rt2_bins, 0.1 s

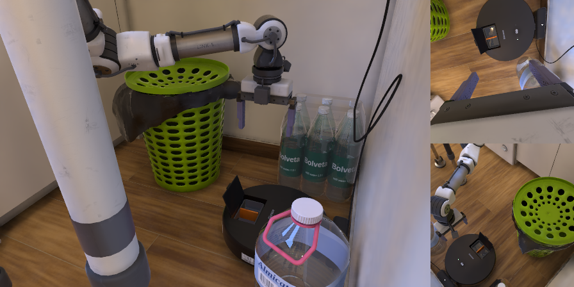R 647 -158 397, 0 0 -100, 0 -100 0, 110. Camera -31 -347 745, 79 38 -49, 42 -91 -4

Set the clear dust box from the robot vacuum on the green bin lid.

0 128 128 121 128 128 128 0
